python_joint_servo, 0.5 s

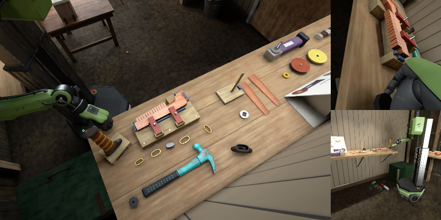R joints -33 42 126 -59 28, 327 -351 862, 1 -32 -95, 100 -1 1, 17, tips 16 25 124, 15 69 125, 6 44 64, -10 42 56. Torso joints 783. Base. Camera 624 -613 1623, -3 43 -90, 100 6 -1
arm.servo_j([-0.581, 0.729, 2.194, -1.024, 0.490])
arm.gripper.move(0.017)
arm.move_thumb(0.016, 0.025, 0.124)
arm.move_index(0.015, 0.069, 0.125)
arm.move_middle(0.006, 0.044, 0.064)
arm.move_ring(-0.010, 0.042, 0.056)
torso.move(0.783)
base.move(0.000, 0.000, 0.000)

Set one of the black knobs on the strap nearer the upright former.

arm.servo_j([-0.579, 0.836, 2.378, -1.236, 0.390])
arm.gripper.move(0.002)
arm.move_thumb(0.017, 0.046, 0.118)
arm.move_index(0.018, 0.048, 0.119)
arm.move_middle(0.006, 0.045, 0.063)
arm.move_ring(-0.010, 0.043, 0.055)
